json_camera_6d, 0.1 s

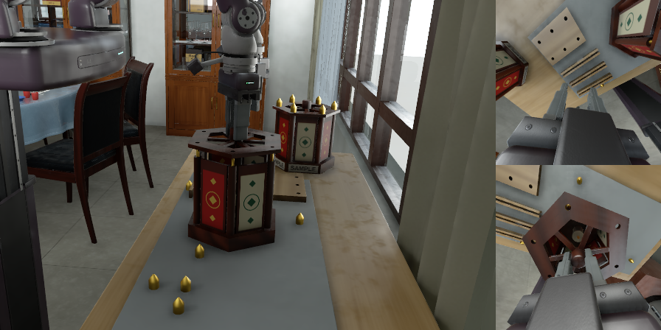R -23 -68 936, -5 94 33, 45 32 -83, 27. L -2 -148 1165, -5 95 32, -75 17 -64, 40. Base. Camera 471, 4 -94 -32
{"right": {"position": [-0.023, -0.068, 0.936], "rotation": [0.891, -0.110, 0.441, 0.452, 0.316, -0.834], "gripper": 0.027}, "left": {"position": [-0.002, -0.148, 1.165], "rotation": [0.660, 0.273, -0.700, -0.750, 0.174, -0.639], "gripper": 0.040}, "base": [0.000, 0.000, 0.000]}

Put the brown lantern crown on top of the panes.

{"right": {"position": [-0.023, -0.064, 0.937], "rotation": [0.892, -0.107, 0.439, 0.449, 0.312, -0.837], "gripper": 0.017}, "left": {"position": [-0.002, -0.148, 1.165], "rotation": [0.660, 0.273, -0.700, -0.750, 0.174, -0.638], "gripper": 0.040}, "base": [0.000, 0.000, 0.000]}
